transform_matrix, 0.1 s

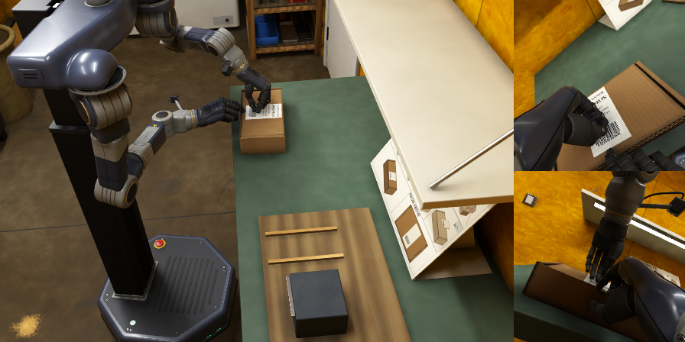R 289 213 893, 70 41 -58, 62 5 78, 11, tips 15 31 124, 15 69 127, 7 44 74, -10 40 66, -21 39 59. L 353 215 918, -7 -9 -99, -99 -8 7, 0, tips 14 -41 124, 21 -51 126, 4 -50 124, -12 -51 122, -28 -53 109. Base. Camera 574 -1123 1870, -13 73 -67, 99 13 -5
right matrix: -0.349 0.620 0.703 0.289 0.911 0.049 0.409 0.213 0.219 0.783 -0.583 0.893; gripper: 0.011; thumb: 0.015 0.031 0.124; index: 0.015 0.069 0.127; middle: 0.007 0.044 0.074; ring: -0.010 0.040 0.066; little: -0.021 0.039 0.059
left matrix: 0.083 -0.994 -0.068 0.353 -0.993 -0.076 -0.092 0.215 0.086 0.075 -0.993 0.918; gripper: 0.000; thumb: 0.014 -0.041 0.124; index: 0.021 -0.051 0.126; middle: 0.004 -0.050 0.124; ring: -0.012 -0.051 0.122; little: -0.028 -0.053 0.109
base: 0.000 0.000 0.000

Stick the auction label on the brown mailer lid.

right matrix: -0.336 0.642 0.690 0.295 0.917 0.054 0.396 0.212 0.217 0.765 -0.606 0.882; gripper: 0.000; index: 0.018 0.046 0.121; ring: -0.010 0.041 0.065
left matrix: 0.083 -0.993 -0.080 0.341 -0.993 -0.075 -0.093 0.215 0.086 0.087 -0.992 0.915; thumb: 0.015 -0.045 0.123; index: 0.021 -0.048 0.125; middle: 0.004 -0.049 0.124
